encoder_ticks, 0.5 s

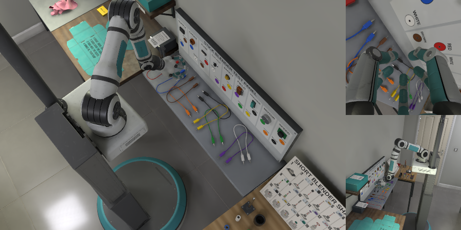R joints -34 64 111 58 -42 67, 572 171 186, 66 -24 -71, -13 -97 20, 43, tips 0 -30 147, 28 -10 146, 18 24 146, -17 24 146, -28 -10 146. Torso joints 956. Base. Camera -69 -649 1692, 25 38 -89, 75 -66 -7
1666,2774,3306,2708,1575,2810,43,0,-30,147,28,-10,146,18,24,146,-17,24,146,-28,-10,146,956,0,0,2048

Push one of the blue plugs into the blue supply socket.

1585,2841,3192,2851,1544,2971,43,0,-30,146,28,-10,146,18,24,146,-17,24,146,-28,-10,146,956,0,0,2048
